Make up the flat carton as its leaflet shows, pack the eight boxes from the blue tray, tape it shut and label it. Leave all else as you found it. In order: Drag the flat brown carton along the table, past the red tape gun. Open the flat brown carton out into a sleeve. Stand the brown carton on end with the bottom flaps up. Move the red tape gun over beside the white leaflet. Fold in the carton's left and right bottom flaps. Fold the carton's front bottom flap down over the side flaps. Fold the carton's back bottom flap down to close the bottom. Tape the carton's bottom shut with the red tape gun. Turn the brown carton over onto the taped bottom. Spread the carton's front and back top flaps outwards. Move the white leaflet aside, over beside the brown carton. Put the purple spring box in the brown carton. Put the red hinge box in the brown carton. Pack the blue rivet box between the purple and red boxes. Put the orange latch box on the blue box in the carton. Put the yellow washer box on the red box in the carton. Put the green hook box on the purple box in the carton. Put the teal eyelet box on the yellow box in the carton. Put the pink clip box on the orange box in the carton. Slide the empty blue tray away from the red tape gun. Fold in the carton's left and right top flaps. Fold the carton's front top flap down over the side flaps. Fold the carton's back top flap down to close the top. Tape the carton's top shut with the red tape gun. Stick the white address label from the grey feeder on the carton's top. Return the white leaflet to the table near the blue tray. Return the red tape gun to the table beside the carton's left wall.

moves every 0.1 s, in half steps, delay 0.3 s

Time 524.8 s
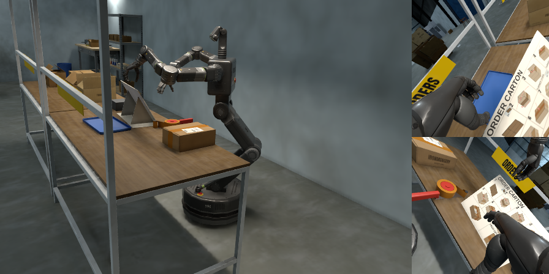C519 R434626885497600498449497414096t515472614i521621614m504622615r487622612l472616593e490554971 L380593818500600502600500497039t515480624i521425625m504426625r488425622l473423609e449572759

R549510398502472500500 L516496440501522504500
R551512398500472498500 L517498438499524504500
R541512395500472498500 L519498438499524504500
R525514392500472498500e452526407 L516502440499522504500
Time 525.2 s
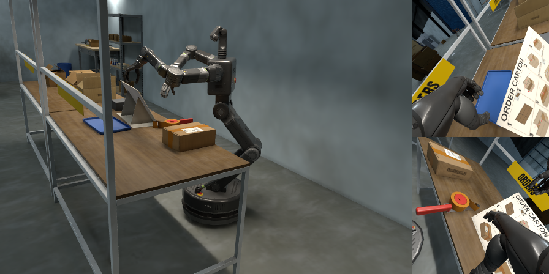C519 R442629863497600499467498406096t515472614i521621614m504622615r487622612l472616593e478552957 L383593805497600502598503482039t515480624i521425625m504426625r488425622l473423609e458574747

R516512387500470500500e457534401 L516510442501522504500
R512512387500470500500e462542396 L516524444500522502500
R512512385500470500500 L515534448500520502500
R513514389500472500500e478574400 L514542458500516502500
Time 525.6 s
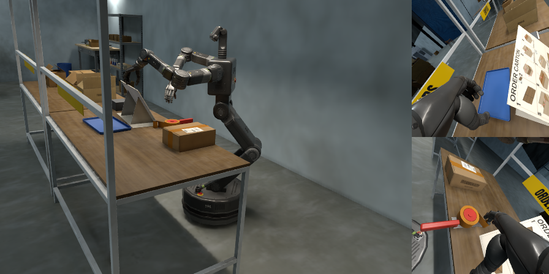C519 R449632842499600500486499401096t515472614i521621614m504622615r487622612l472616593e468556940 L386594793495600503594506466039t515480624i521425625m504426625r488425622l473423609e467575738

R513524393500472500500e486602397 L513550463502514502500
R511540407500476500500e499618405 L511554467500512502500
R506570440500484500500e512624431 L510556469500512502500
R504590474e521620465 L510554471500512502500
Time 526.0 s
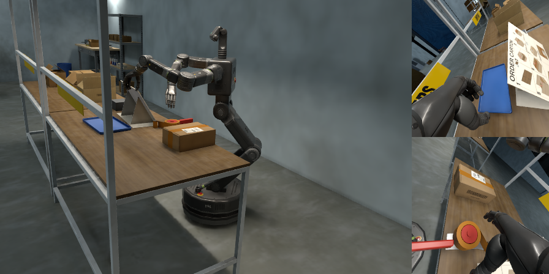C519 R451635818500600500507500400096t515472614i521621614m504622615r487622612l472616593e461567919 L388602782494600504589507454039t515480624i521425625m504426625r488425622l473423609e476576732

R502568498e518580488 L509534481
hold
R502500502
hold
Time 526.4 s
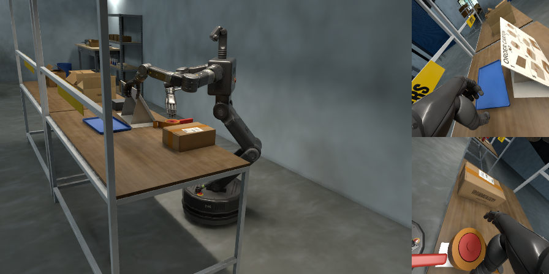C519 R452650807501600501517501401096t515472614i521621614m504622615r487622612l472616593e463591906 L390613776493600504584508447039t515480624i521425625m504426625r488425622l473423609e482577729

hold
hold
hold
R504496503 L501496506
hold
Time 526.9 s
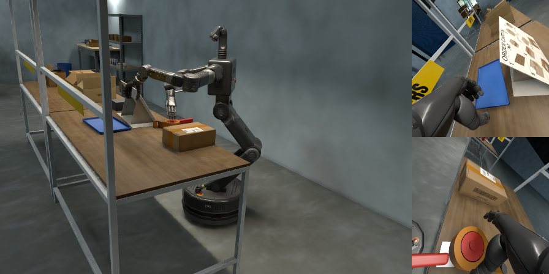C519 R452651807500600500517500401096t515472614i521621614m504622615r487622612l472616593e464595906 L390614775493600504584508447039t515480624i521425625m504426625r488425622l473423609e483577728

hold
hold
R502524500500498500500e511532491
R502548500e518552488
R502558500500498500500e518552486 L502498502
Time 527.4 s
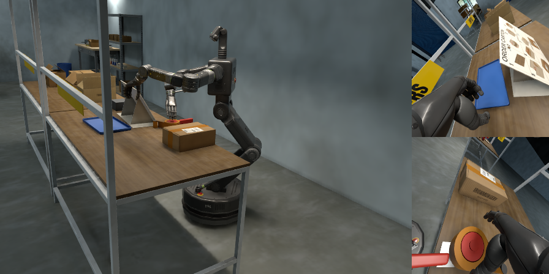C519 R452651807500600500517500401096t515472614i521621614m504622615r487622612l472616593e464595906 L390614776493600504584508447039t515480624i521425625m504426625r488425622l473423609e483577728

R500548502e518544488
R502544502e520544489
R504538501
R502524500
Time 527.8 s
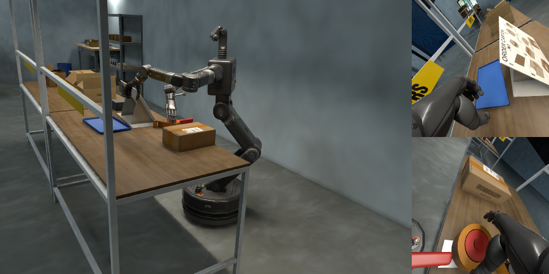C519 R452659807500600501518500402096t515472614i521621614m504622615r487622612l472616593e466602905 L390614776493600504584508447039t515480624i521425625m504426625r488425622l473423609e483577728

R502508500
hold
Rt500501500
hold
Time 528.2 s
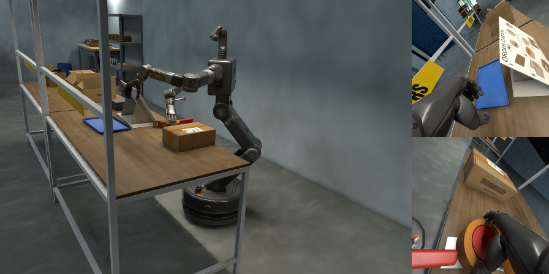C519 R452667807500600501518501402096t515472614i521621614m504622615r487622612l472616593e469609903 L390614776493600504584508447039t515480624i521425625m504426625r488425622l473423609e483577728

Ri500494504m500495504r500496503l500495504
Rt500499500
Ri500494504m500494504r500496503l500495504
Ri500495504m500494504r500496503l500494504
Ri500495503m500494503r500496503l500493505
Ri500493504m500494503r500496503
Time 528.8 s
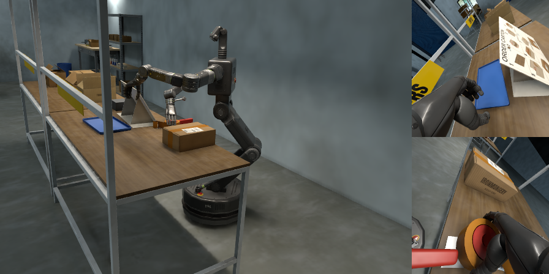C519 R452667807500600501518501402096t515472614i521617617m504619618r487619614l472610598e469609903 L390614776493600504584508447039t515480624i521425625m504426625r488425622l473423609e483577728

Ri500497501m500494503r500495503l499496502
Rr500495503l499500500
Rm500496502r500495503
Rm500495501r500495502l500502499
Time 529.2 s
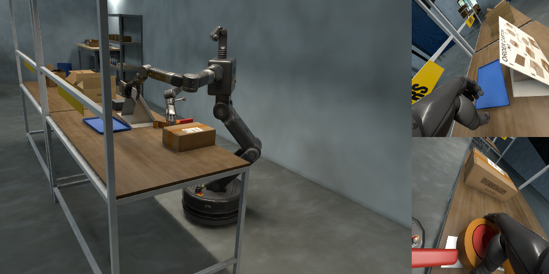C519 R452667807500600501518501402096t515471614i521612621m504612622r487615617l473602604e469609903 L390614776493600504584508447039t515480624i521425625m504426625r488425622l473423609e483577728

Rr500495502
Rm500495500r500495501
Rm500495500r500495500l500504498
Rt500504502i500497501m500499500r500497500
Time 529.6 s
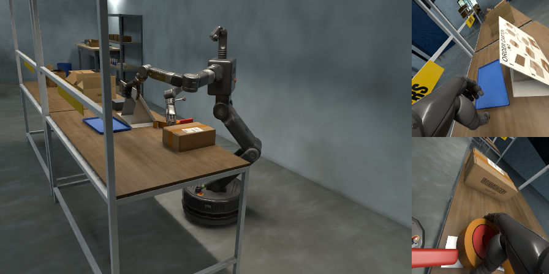C519 R452667807500600501518501402096t515471614i521612621m504606625r487608621l472601604e469609903 L390614776493600504584508447039t515480624i521425625m504426625r488425622l473423609e483577728

Rt500514506i500491503m500496501l500502499
Rt500524509i499485504m500492501l500499501
Rt500525508i499484504m500489501
Rt500519506i499485504m500487501
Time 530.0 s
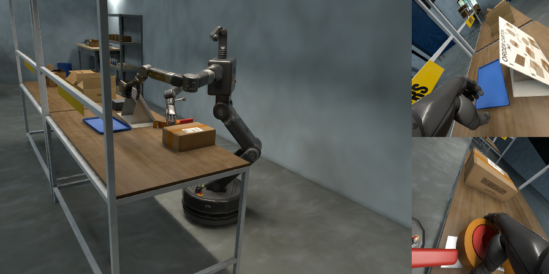C519 R452667807500600501518501402096t515473615i521611621m504603625r488602622l472605602e469609903 L390614776493600504584508447039t515480624i521425625m504426625r488425622l473423609e483577728

R502502500i499484504m500485501
hold
hold
R504478503
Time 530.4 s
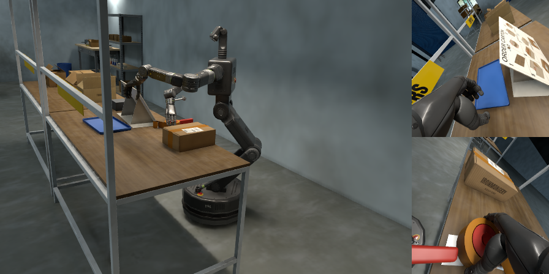C519 R452666807499600501518502402096t515485621i522608622m504604625r487602622l472604603e469608903 L390614776493600504584508447039t515480624i521425625m504426625r488425622l473423609e483577728

R504452503
R502420500t498512503m501484501
R502400500
R501386504498504500500
